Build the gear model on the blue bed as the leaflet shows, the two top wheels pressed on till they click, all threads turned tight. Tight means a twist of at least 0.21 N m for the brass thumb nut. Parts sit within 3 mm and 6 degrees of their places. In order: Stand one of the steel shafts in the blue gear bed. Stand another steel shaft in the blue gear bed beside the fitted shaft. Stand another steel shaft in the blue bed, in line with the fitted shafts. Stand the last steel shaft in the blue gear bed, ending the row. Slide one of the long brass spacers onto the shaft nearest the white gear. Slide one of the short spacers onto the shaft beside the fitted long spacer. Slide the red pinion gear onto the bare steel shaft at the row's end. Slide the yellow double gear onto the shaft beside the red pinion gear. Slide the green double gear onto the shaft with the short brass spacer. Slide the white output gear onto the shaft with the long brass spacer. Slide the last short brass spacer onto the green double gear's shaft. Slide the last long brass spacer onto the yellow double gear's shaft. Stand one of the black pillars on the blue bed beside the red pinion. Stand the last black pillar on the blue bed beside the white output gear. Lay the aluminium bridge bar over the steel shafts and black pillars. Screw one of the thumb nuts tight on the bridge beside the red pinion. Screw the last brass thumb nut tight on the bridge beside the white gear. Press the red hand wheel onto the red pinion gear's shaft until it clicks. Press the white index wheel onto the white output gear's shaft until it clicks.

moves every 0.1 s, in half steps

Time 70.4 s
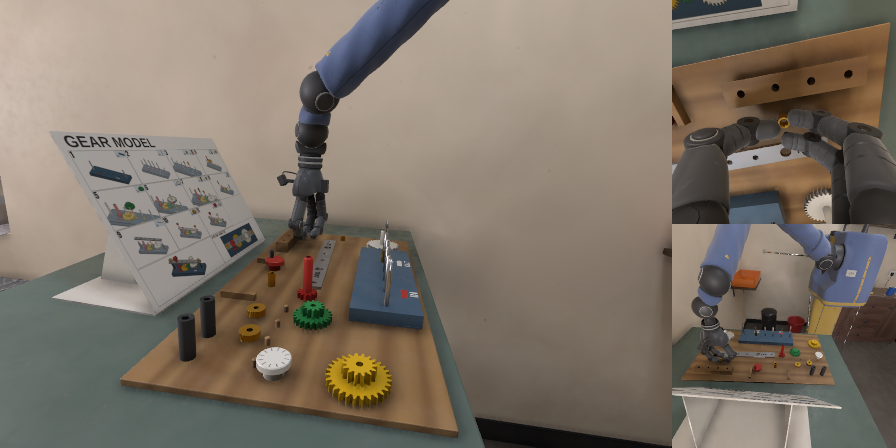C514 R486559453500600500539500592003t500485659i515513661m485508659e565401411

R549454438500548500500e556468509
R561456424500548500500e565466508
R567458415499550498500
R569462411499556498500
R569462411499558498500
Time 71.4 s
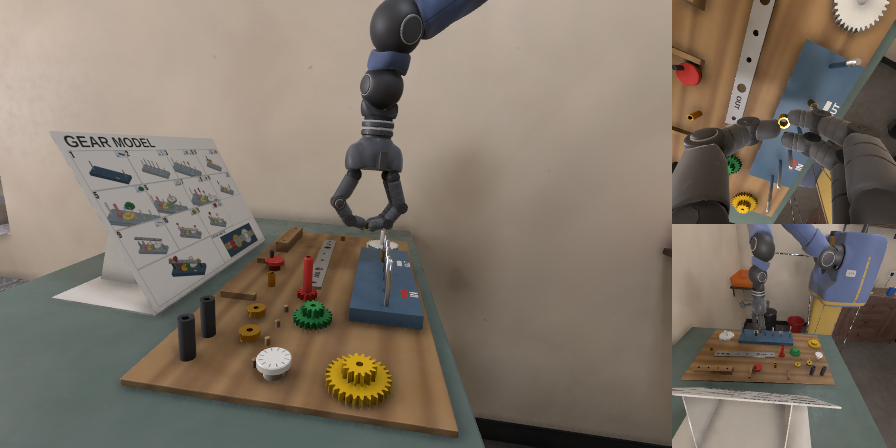C514 R521539408498600501598501518003t500485659i515513661m485508659e608387416

R559474424498546497500
R542484448499542498500
R522498472499532498500
R509504489499520498500
R504506495499510498500
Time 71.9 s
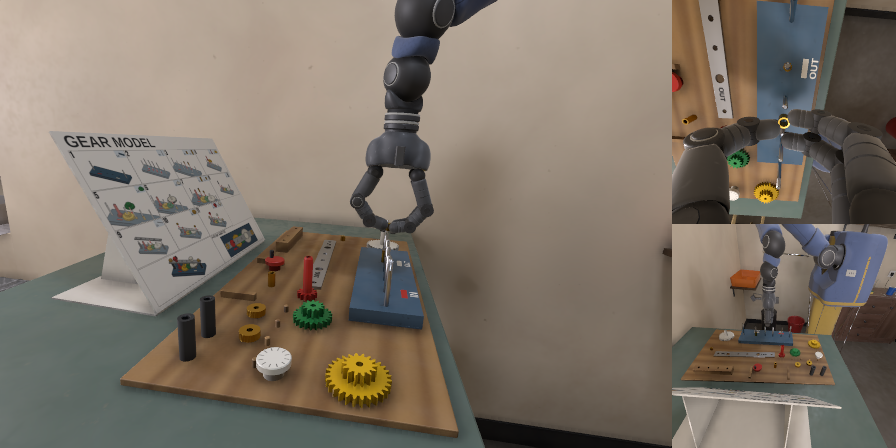C514 R528538399500600501599501489003t500485659i515513661m485508659e615385416

R502504496
R503504498
R503504498
hold
hold
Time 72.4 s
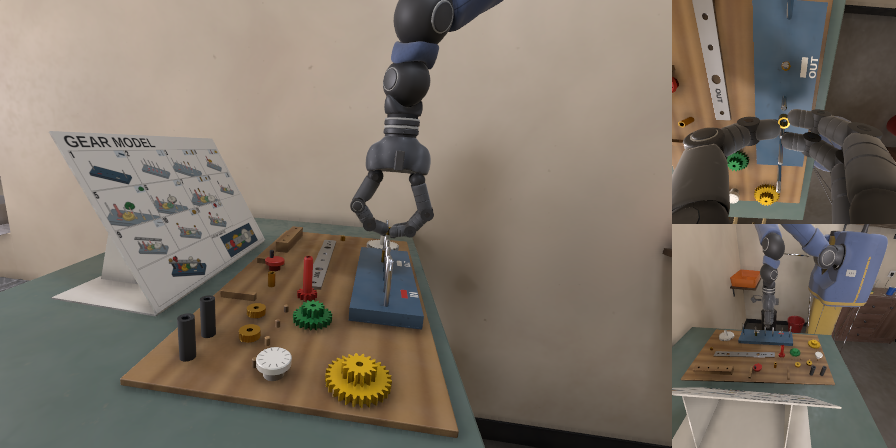C514 R528540399500600500599500488003t500485659i515513661m485508659e614386417

hold
R502498499
R501502502
R502504506
R502502506
R503502505
